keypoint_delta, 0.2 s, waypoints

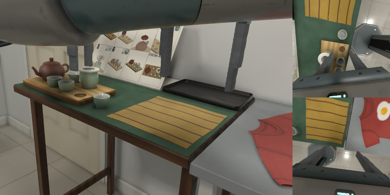R 103 111 465, 0 100 0, 81 0 -59, 128. L -186 153 721, 0 100 0, -32 0 -95, 66. Base. Camera 271, 2 32 95, 100 -6 0

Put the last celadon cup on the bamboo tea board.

R500500500 L557529465482501510519500492 B500500500
